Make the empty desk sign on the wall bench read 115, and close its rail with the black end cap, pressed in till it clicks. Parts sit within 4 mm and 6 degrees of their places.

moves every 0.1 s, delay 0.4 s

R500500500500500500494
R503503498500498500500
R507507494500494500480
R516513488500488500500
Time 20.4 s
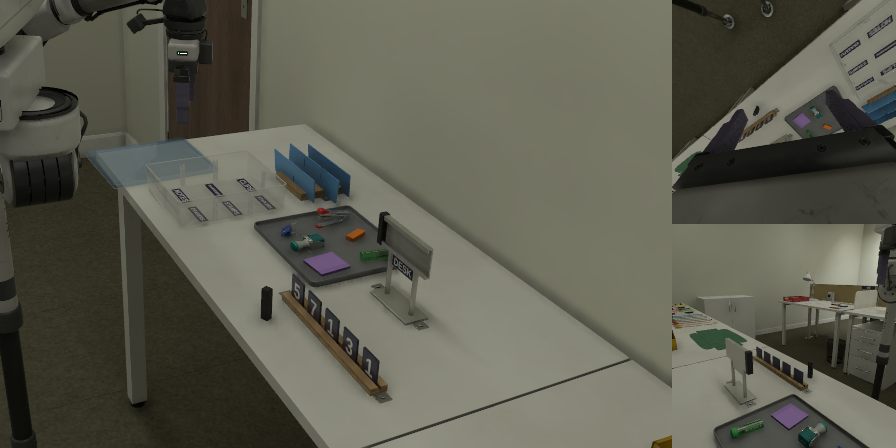C527 R443635613500600499493501600110e361611631

R524519482500481500479
R531525477500475500500e523478500
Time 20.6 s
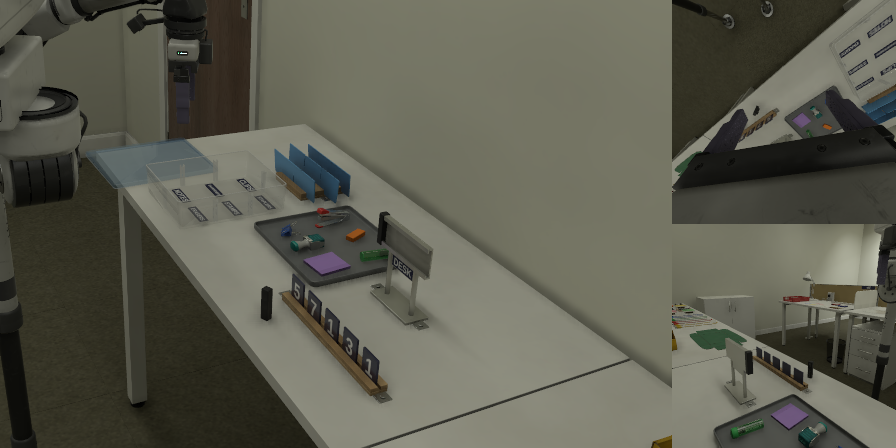C527 R443635613500600499492501600107e362610631

R536529474500471500478e533485506
R539531472501470499500e544495512
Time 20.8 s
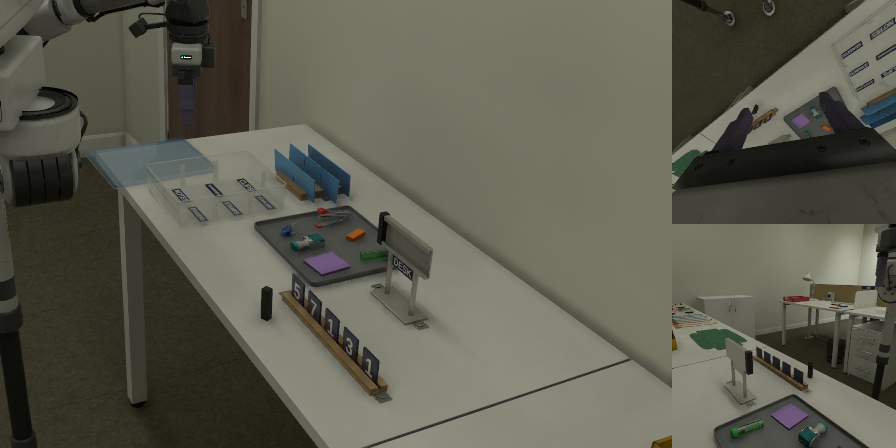C527 R445637611500600499488501599090e362610631

R540533471501469499477e551505516
R540533471500469499500e555511515
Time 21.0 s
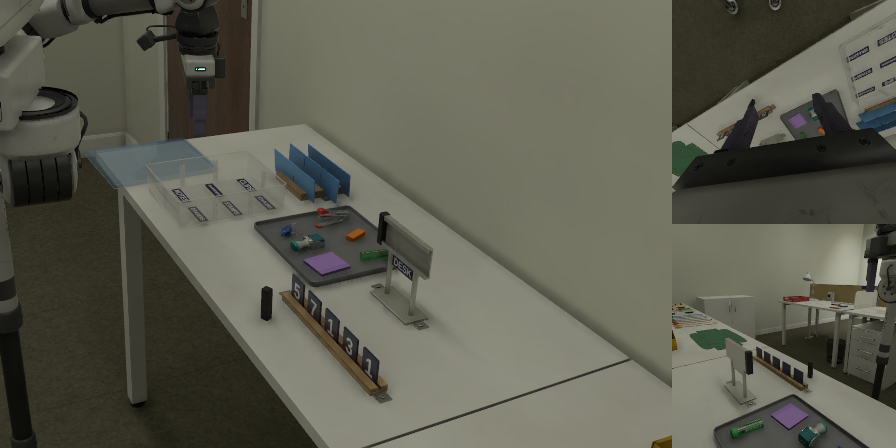C527 R450641607500600499473501596072e365607631

R540532470500468499486e556509511
R540532470500468499500e558512507
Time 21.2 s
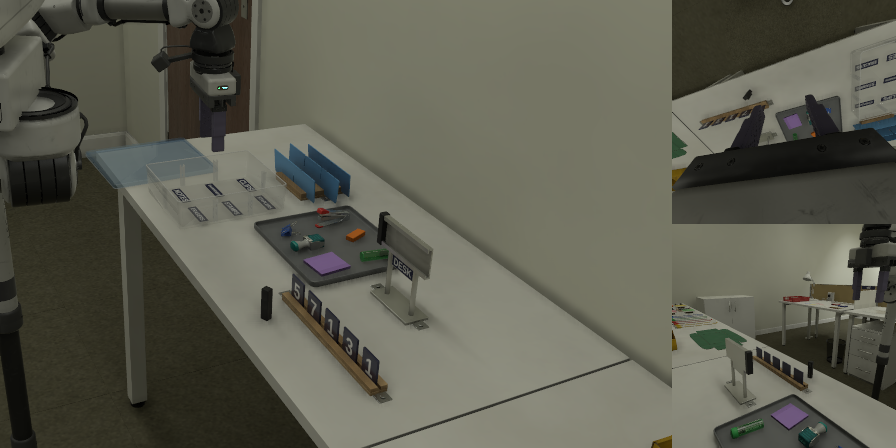C527 R459649600500600500449500586054e377603633

R540532470500468499500e558511503
R540532471500469499500e557507497
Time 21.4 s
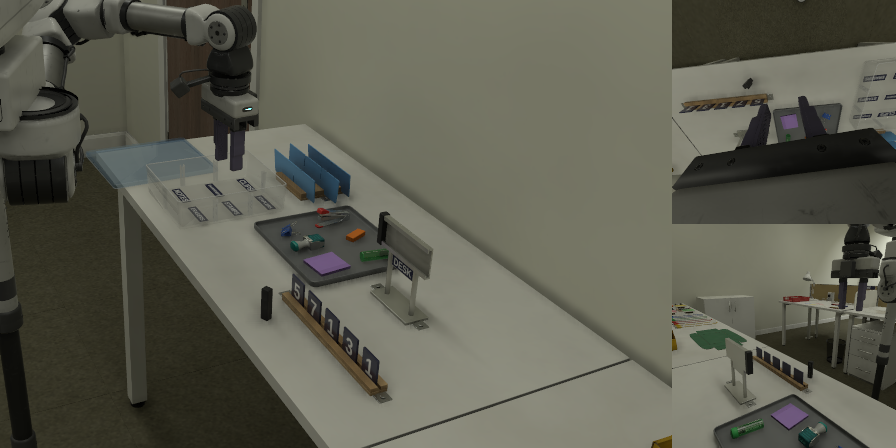C527 R467655594500600500432500573035e388605636

R540532471500469499500e554499491
R540532471500469499500e553503489
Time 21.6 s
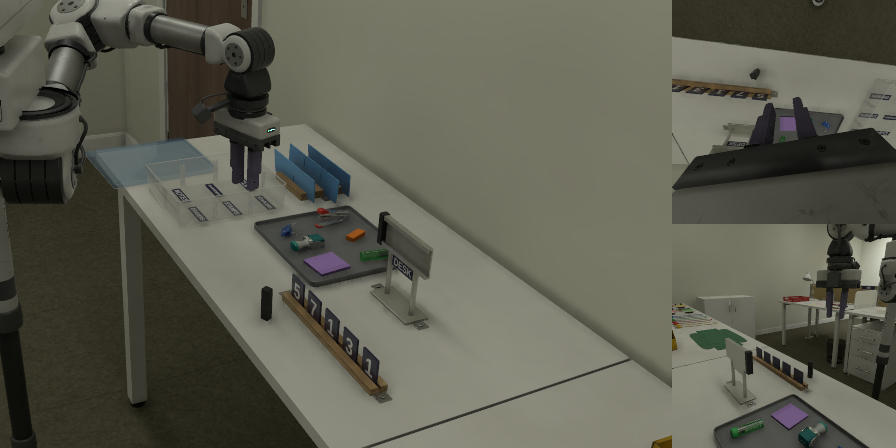C527 R475662588499600500417499556026e400606637

R540531471500468499500e554518490
R540532471499468499500e553523488
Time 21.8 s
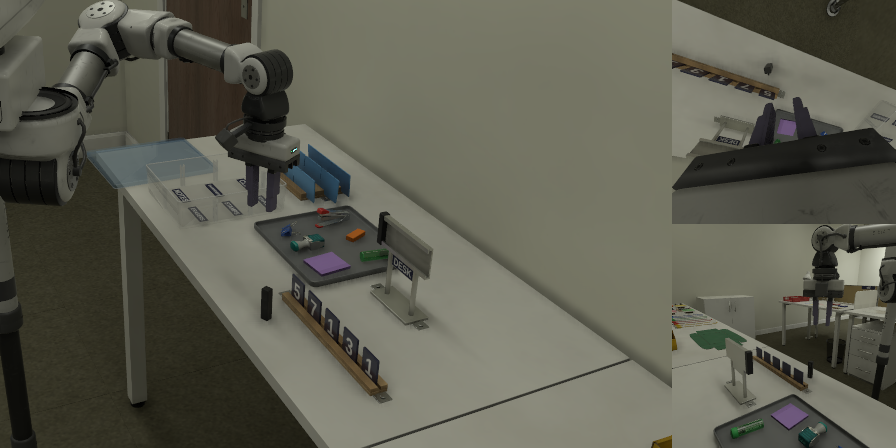C527 R483668581499600500407499537026e411608636

R540533470499468499500e551519483
R538530472500470499500
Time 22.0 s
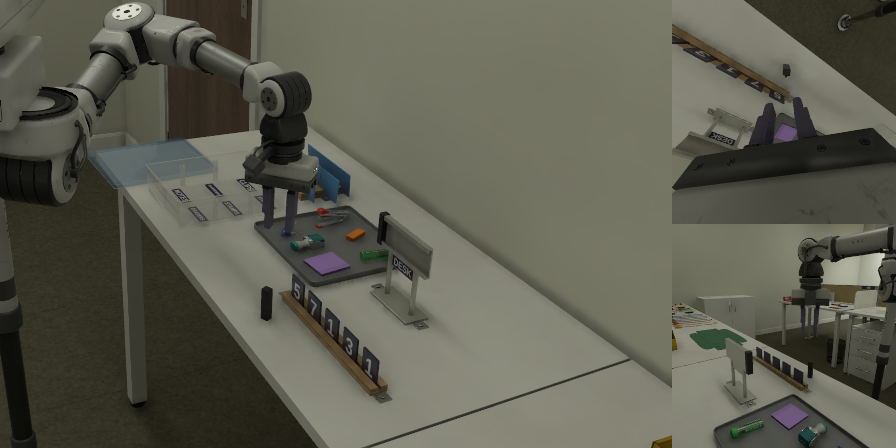C527 R488674577499600500402499521026e417608635

R535527475500473499500
R528521481500479498500
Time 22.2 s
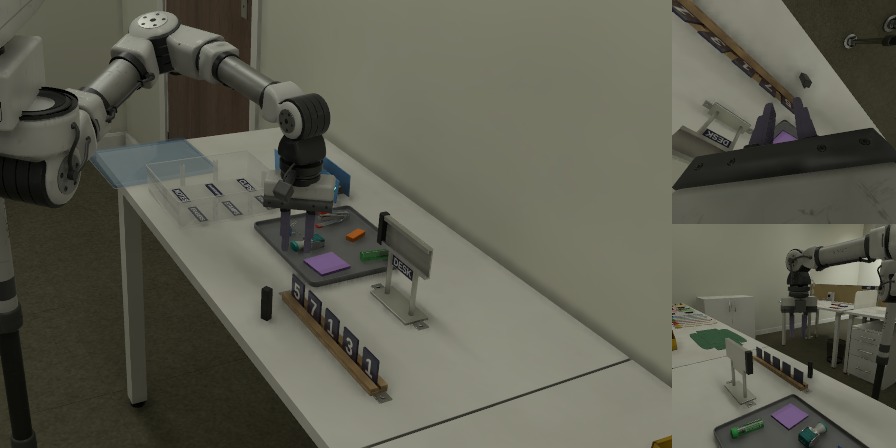C527 R498682569499600500400499494026e433613631

R520515486500485499500
R511509492500491499500
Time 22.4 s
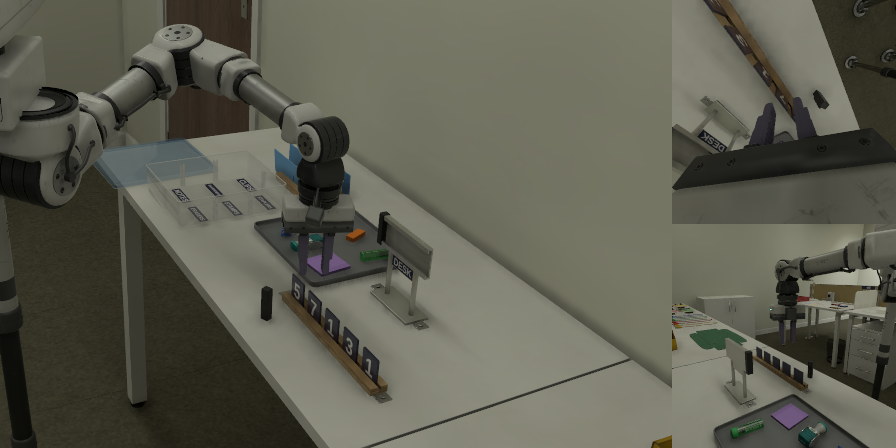C527 R506688563499600500404499473026e443616626

hold
hold
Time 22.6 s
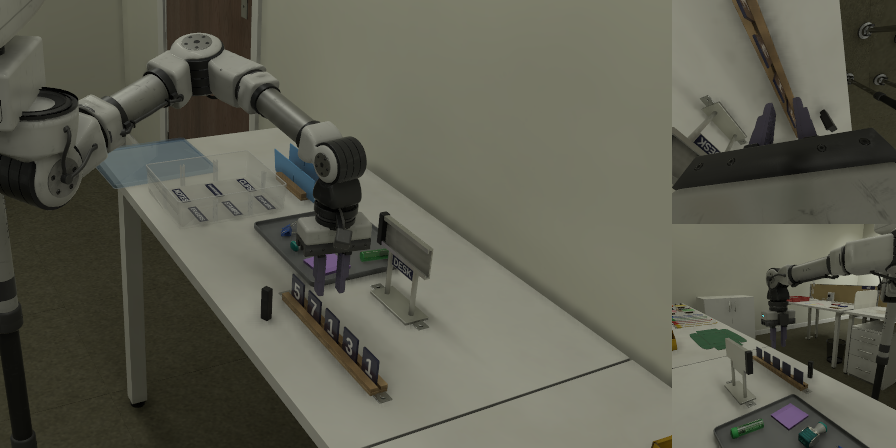C527 R510692559499600500408499460026e447617624

hold
hold
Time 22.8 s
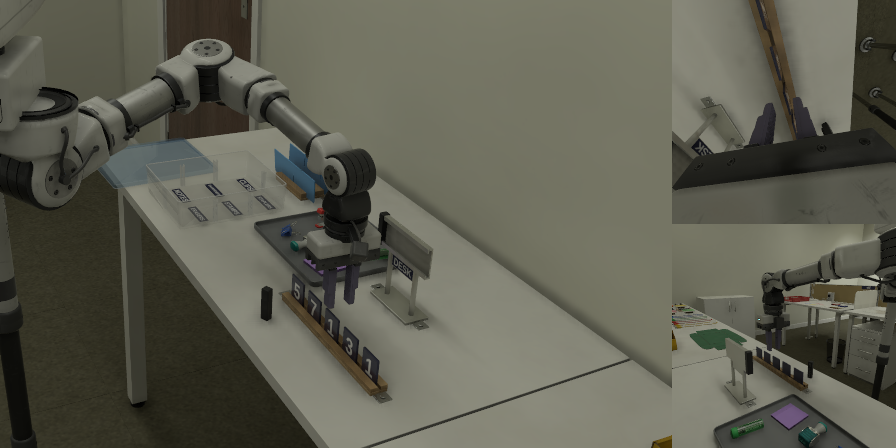C527 R514695556500600500413500451026e453619620

R499506499
R498513498499500501497
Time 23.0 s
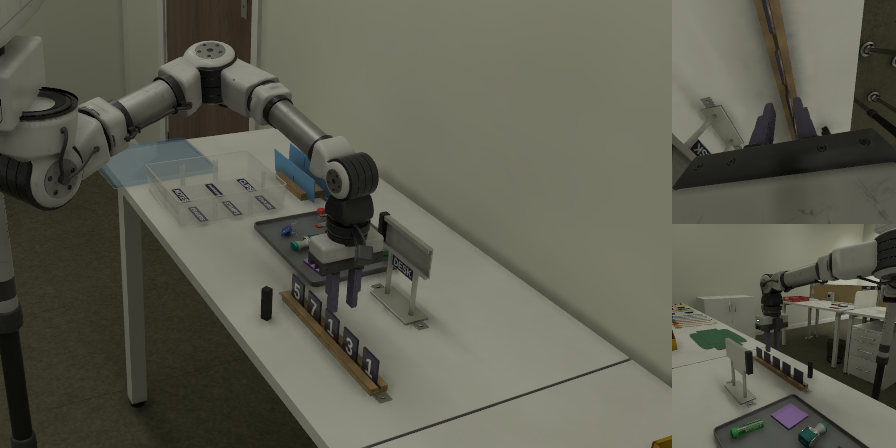C527 R514695556500600500413500451026e453619620

R497522498
R499526498
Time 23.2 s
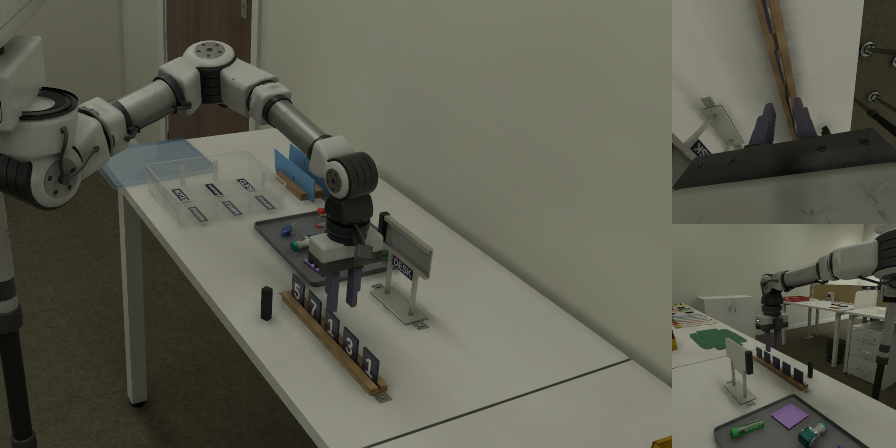C527 R514695556500600500413500451026e453619620

R499525499
R500519500
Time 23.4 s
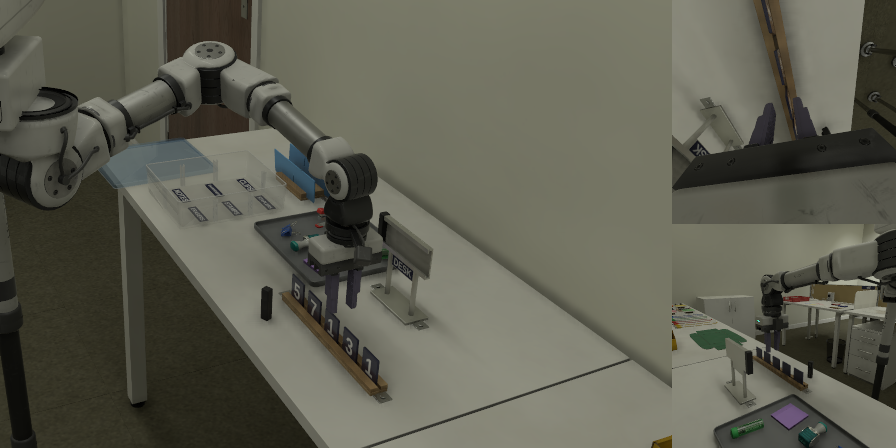C527 R514697556500600500413500451026e453620620

R500510500
R500503500
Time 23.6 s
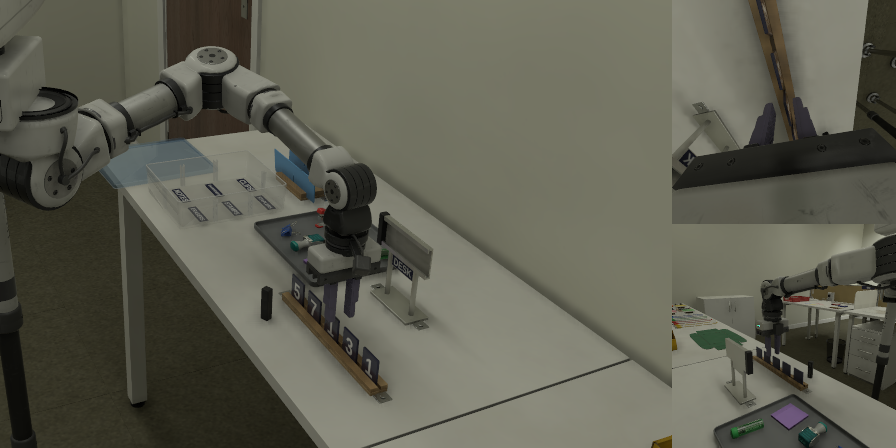C527 R513703556499600499413499451023e454623620

R500500500
R500500500500500500477
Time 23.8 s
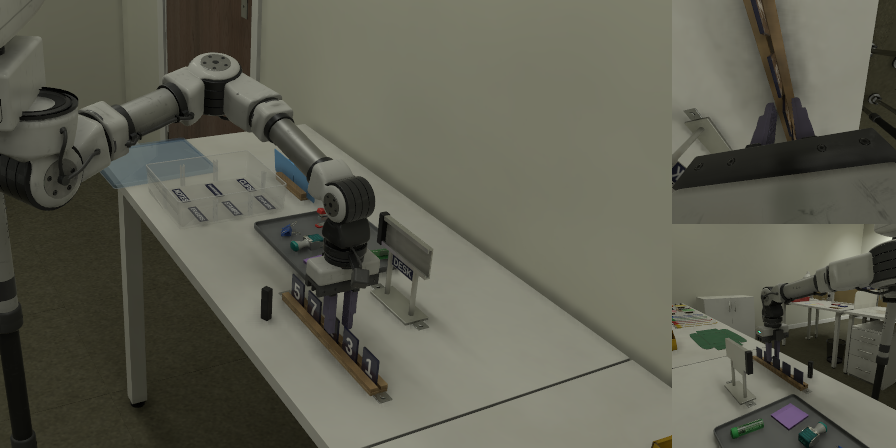C527 R513706556499600499413499451023e454624620

hold
hold
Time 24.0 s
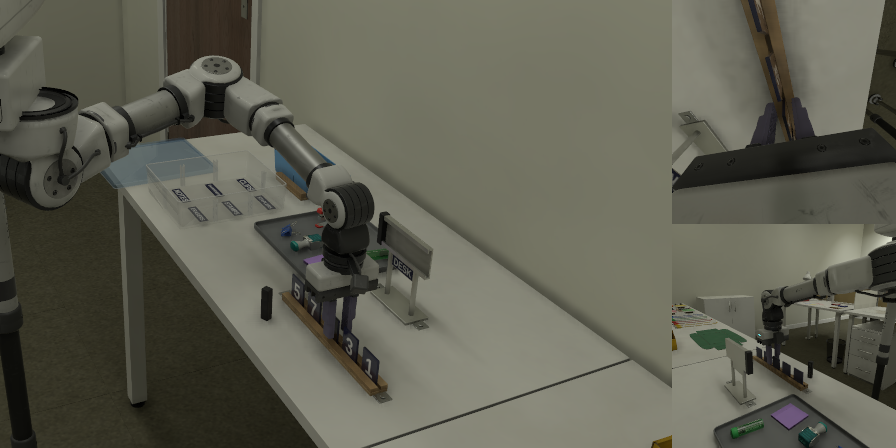C527 R513708555499600499413499451023e455625620

hold
hold
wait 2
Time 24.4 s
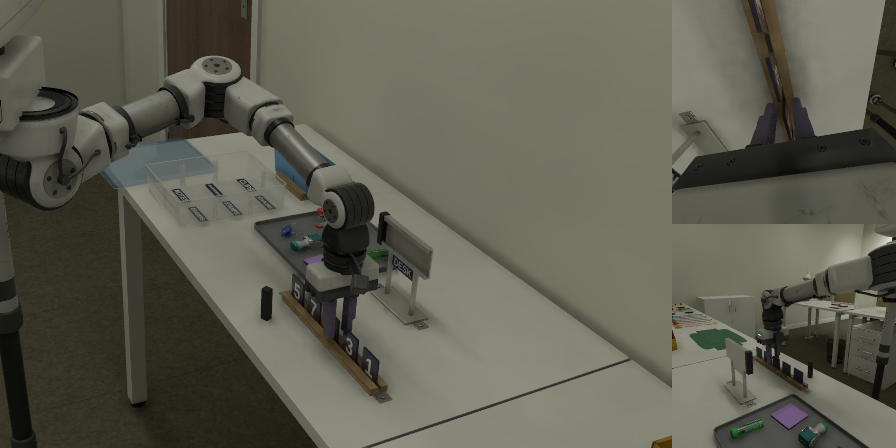C527 R513708555499600499413499451023e455625620

hold
R500494500
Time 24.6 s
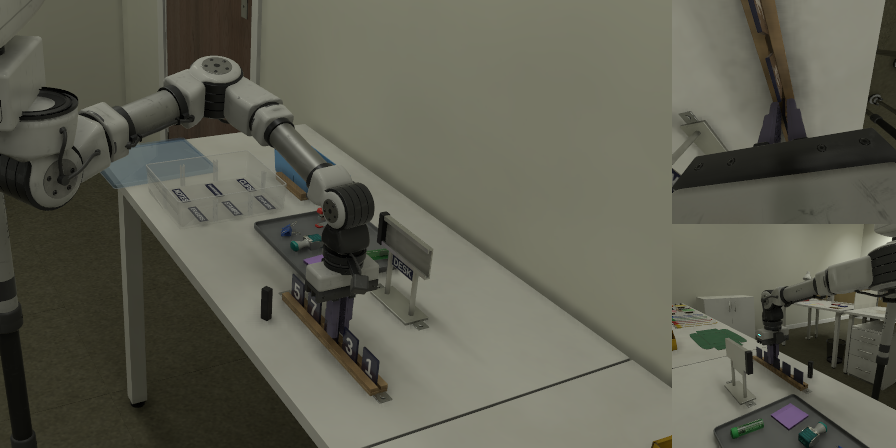C527 R513708555499600499413499451003e455625620

R500486500
R500474500
R503466500
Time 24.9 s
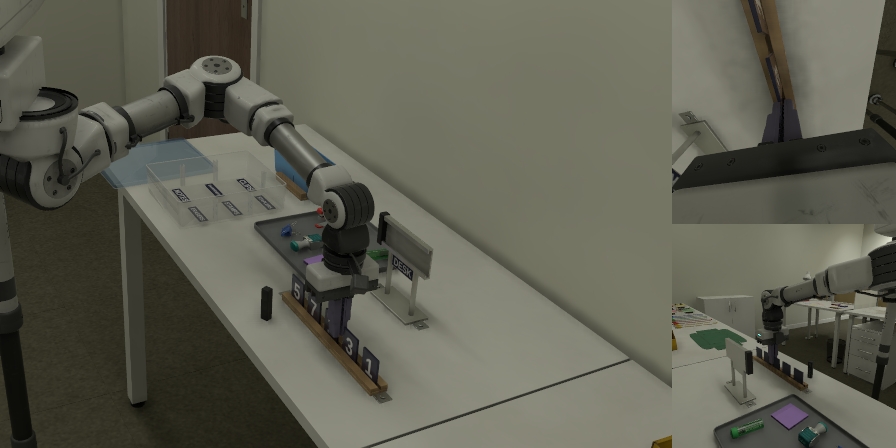C527 R513708555499600499413499451003e455625620

R514461501
R527462501
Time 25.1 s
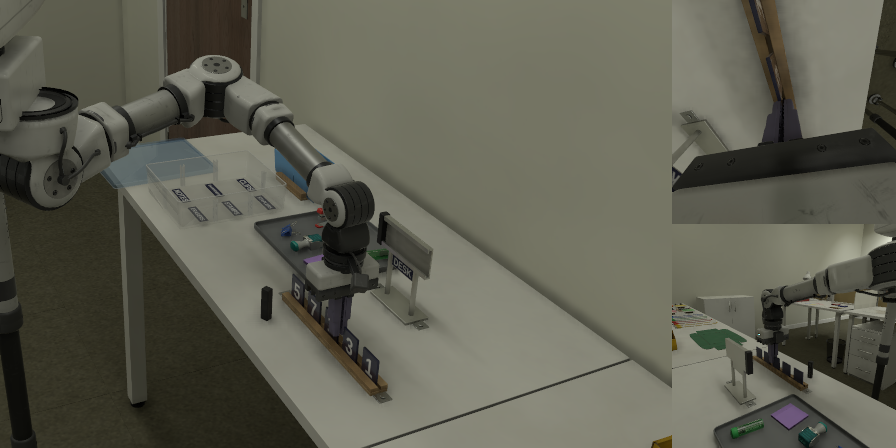C527 R513705556499600499413499451003e454624620

R541472501
R550484501
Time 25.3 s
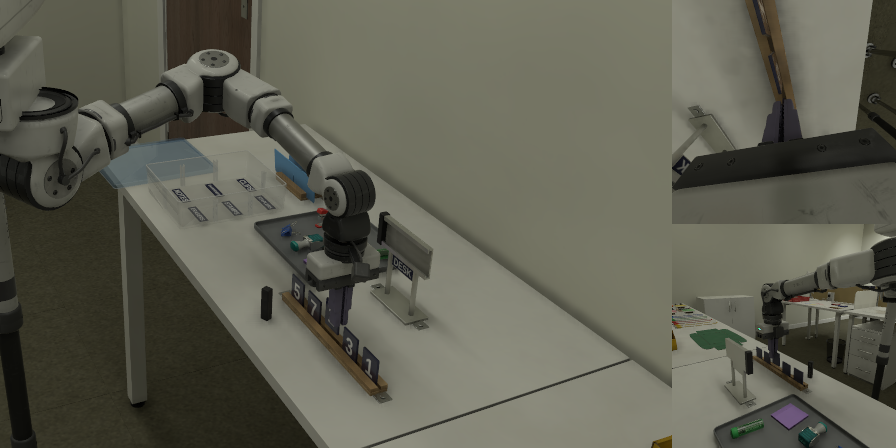C527 R513701555499600499413499451003e454622620

R554493502
R554494503
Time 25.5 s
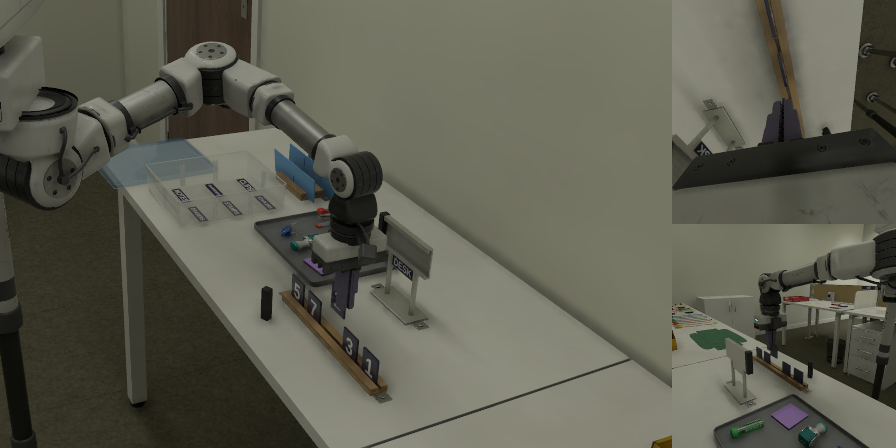C527 R517693556499600499413499451003e454619620

R554494504
R552494507
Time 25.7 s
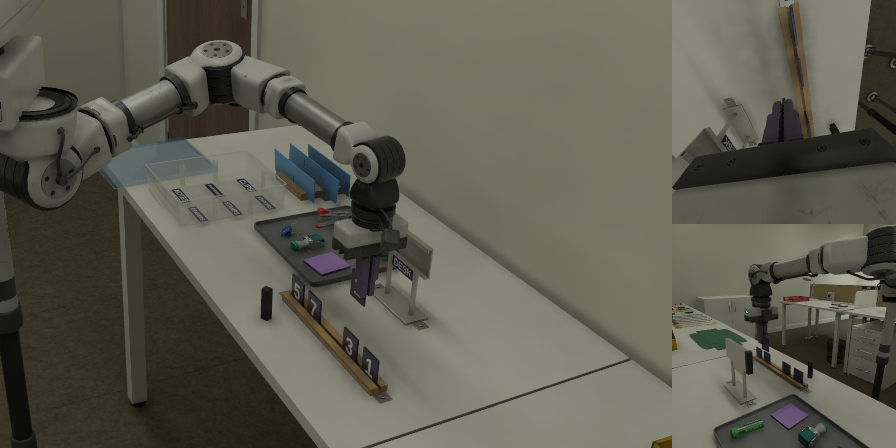C527 R526687556499600499413499451003e457617616

R541497515
R526499524
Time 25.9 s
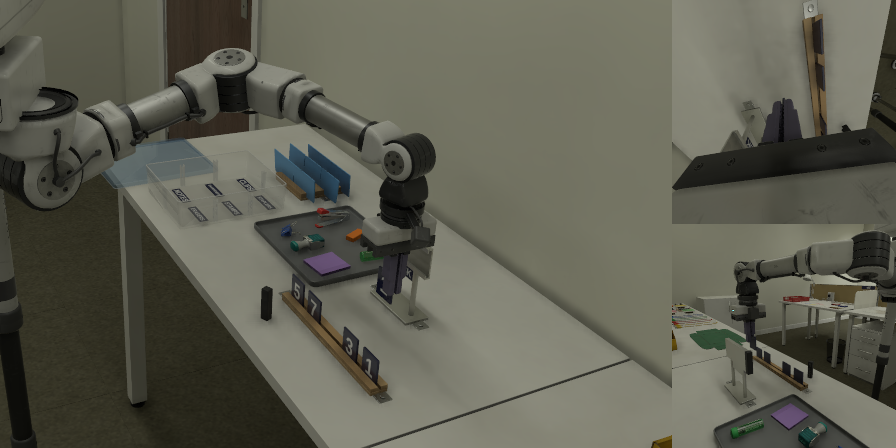C527 R537686556498600499413498451003e463618610

R510500525
R500500519
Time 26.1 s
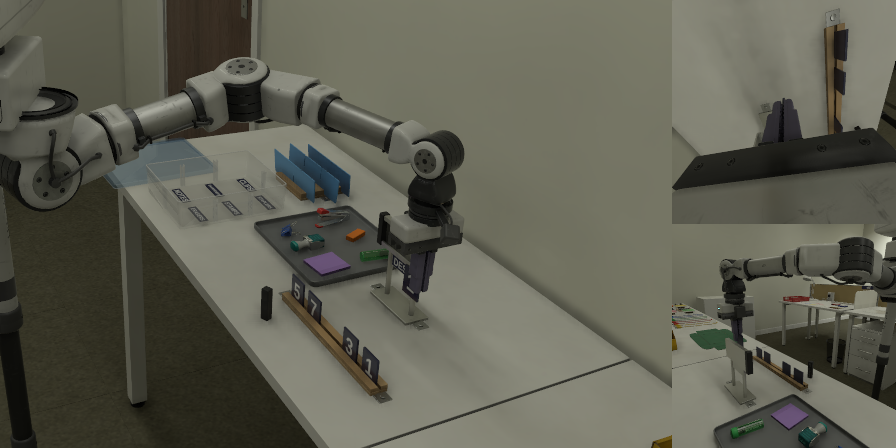C527 R550684557498600499413498451003e471621600

R497500510
hold
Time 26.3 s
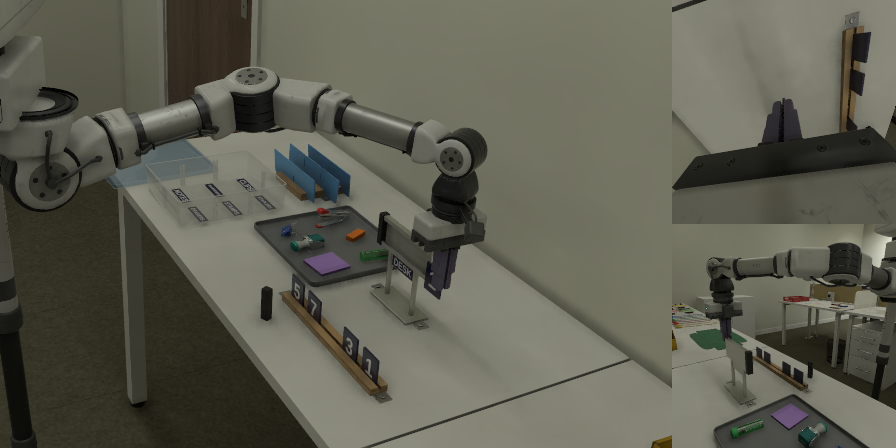C527 R556684561499600499413499451003e474622597

hold
hold
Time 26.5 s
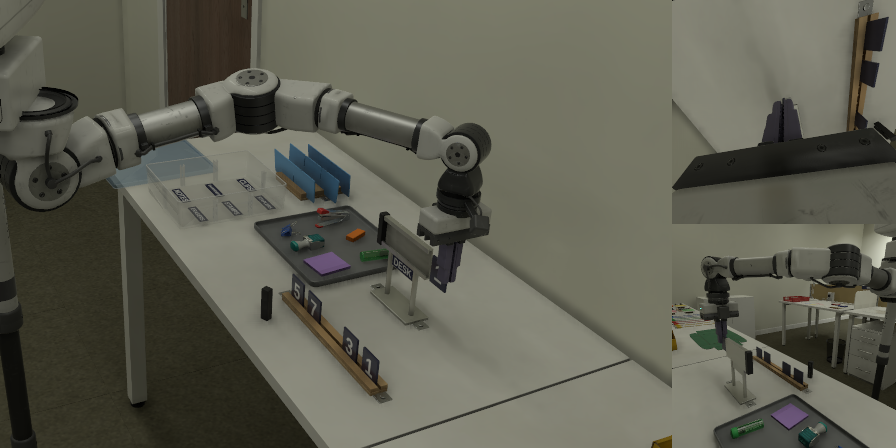C527 R556684565499600499413499451003e473623598

R500501501
R499501503500500499500
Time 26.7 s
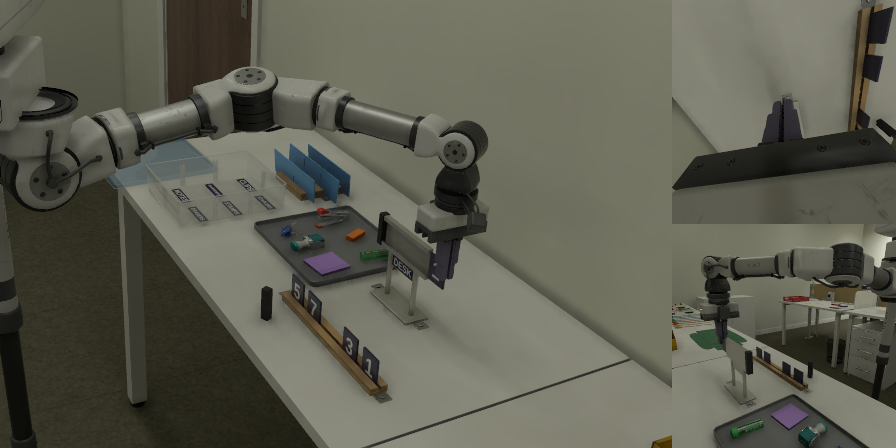C527 R556684566499600499413499451003e472622599

R499501504
R498500504
R498500504
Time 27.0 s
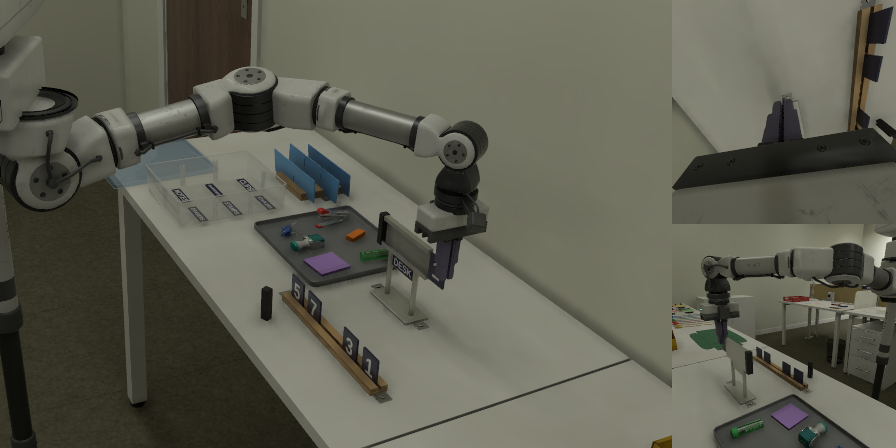C527 R556684566499600500413499451003e472622599

R498500504
R498500504
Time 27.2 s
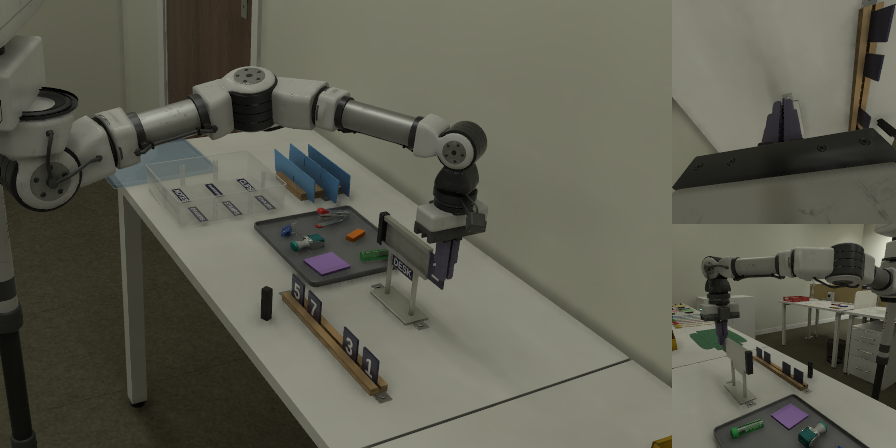C527 R556684567500600500413500451003e472622600

R497500504
R497500505
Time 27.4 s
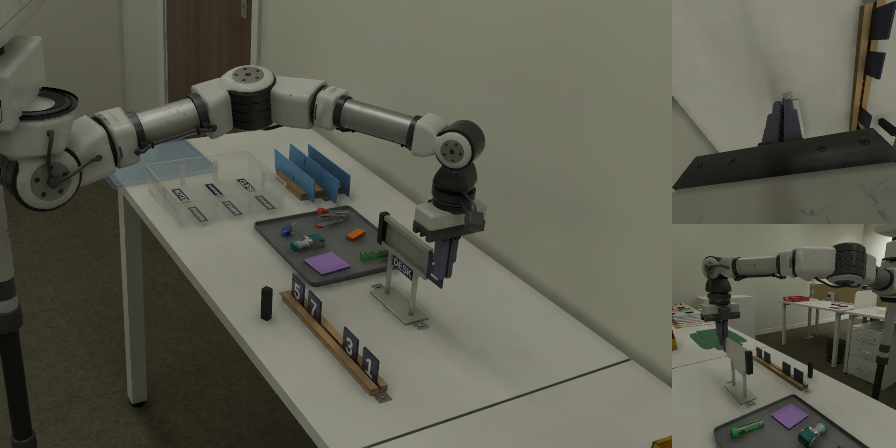C527 R555684568500600500413500451003e471622601

R497500505
R497500505
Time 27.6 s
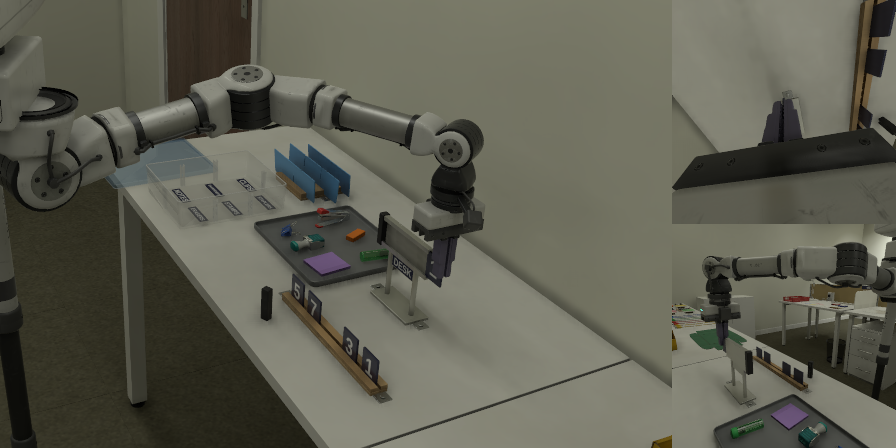C527 R555684568500600499413500451003e471622601

R496500505
R496500505
